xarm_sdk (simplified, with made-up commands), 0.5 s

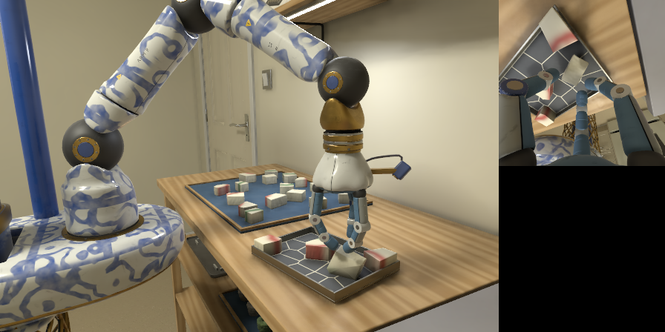R 410 -331 73, 0 0 -100, -86 -51 0, 32, tips 0 -45 147, 12 7 147, -12 7 147. Base. Camera 61 -760 310, 40 90 -19, 91 -41 -4
arm.set_servo_cartesian([409.8, -331.3, 73.2, -179.9, -0.2, -59.7])
arm.set_gripper_position(191)
arm.move_thumb(0.0, -44.5, 146.9)
arm.move_index(12.0, 6.6, 147.0)
arm.move_middle(-12.0, 6.8, 147.2)
base.move(0.0, 0.0, 0.0)

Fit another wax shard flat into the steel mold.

arm.set_servo_cartesian([410.7, -330.6, 44.8, -180.0, 0.0, -59.9])
arm.set_gripper_position(193)
arm.move_thumb(0.0, -44.0, 146.9)
arm.move_index(12.1, 6.6, 147.0)
arm.move_middle(-11.9, 6.7, 147.1)
base.move(0.1, 0.0, 0.0)
